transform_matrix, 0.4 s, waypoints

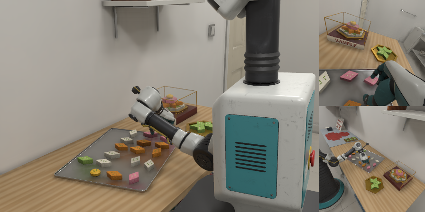R 516 -510 65, 29 -12 -95, -35 -94 1, 29, tips 15 17 125, 15 77 126, 7 43 74, -10 40 66, -21 39 60. Base. Camera -117 653 610, 45 -84 -32, -88 -47 -2
matrix: 0.892 -0.347 0.291 0.516 -0.326 -0.938 -0.121 -0.510 0.315 0.013 -0.949 0.065; gripper: 0.029; thumb: 0.015 0.017 0.125; index: 0.015 0.077 0.126; middle: 0.007 0.043 0.074; ring: -0.010 0.040 0.066; little: -0.021 0.039 0.060
base: 0.000 0.000 0.000

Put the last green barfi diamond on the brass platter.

matrix: 0.976 0.087 0.200 0.580 0.086 -0.996 0.013 -0.404 0.200 0.004 -0.980 0.066; gripper: 0.028; thumb: 0.015 0.016 0.125; middle: 0.007 0.044 0.074; ring: -0.010 0.041 0.066
